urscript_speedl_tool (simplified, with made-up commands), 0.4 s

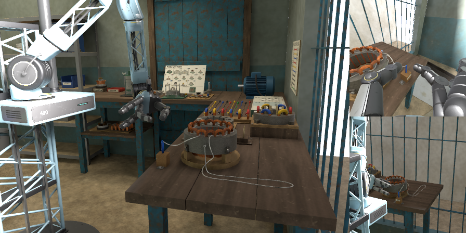R -82 244 1070, 29 26 -92, -95 0 -30, 28, tips 0 -27 176, 30 124 157, 0 24 178, -30 123 159. Base. Camera 406, -1 22 98, 100 3 0

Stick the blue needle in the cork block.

speedl(in_tool([0.010, -0.001, -0.011, 0.00, 0.00, 0.00]), a=5)
rq_move(165)
set_thumb([0.000, -0.033, 0.000])
set_index([0.000, 0.000, 0.000])
set_middle([0.000, 0.034, 0.000])
set_ring([0.000, 0.000, 0.000])
set_base([0.000, 0.000, 0.000])
